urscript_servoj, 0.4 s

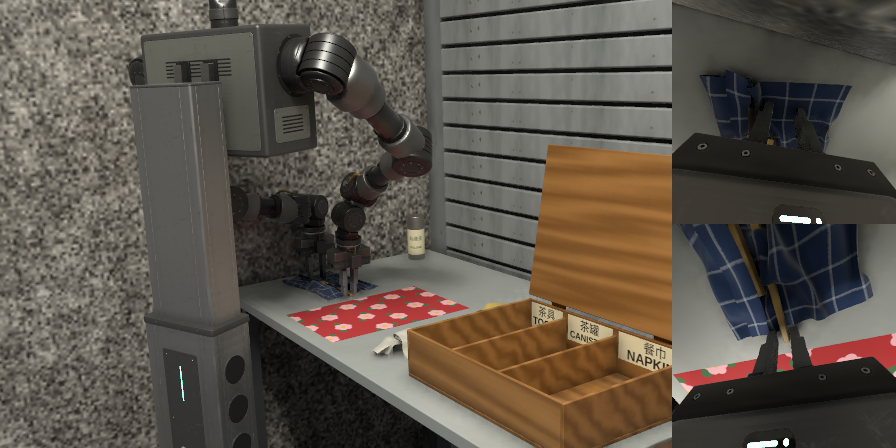R joints 56 6 -107 75 -55 -28 89, 414 -37 19, 4 8 -100, 90 -43 0, 18. L joints 18 -7 -14 65 16 -84 64, 512 146 13, 0 0 -100, 90 -43 0, 30. Torso joints 943. Base. Camera -1256 -1229 639, 79 58 -21, 58 -81 -6
servoj([0.9763, 0.1081, -1.8631, 1.3125, -0.9630, -0.4816, 1.5619]) # right
rq_move(213) # right
servoj([0.3170, -0.1165, -0.2462, 1.1402, 0.2839, -1.4703, 1.1162]) # left
rq_move(185) # left
set_torso([0.943])
set_base([0.000, 0.000, 0.0000])

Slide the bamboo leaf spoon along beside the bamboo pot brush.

servoj([0.9720, 0.1056, -1.8651, 1.3033, -0.9560, -0.4804, 1.5549]) # right
rq_move(255) # right
servoj([0.3170, -0.1177, -0.2424, 1.1334, 0.2818, -1.4626, 1.1151]) # left
rq_move(186) # left
set_base([0.000, 0.000, 0.0001])
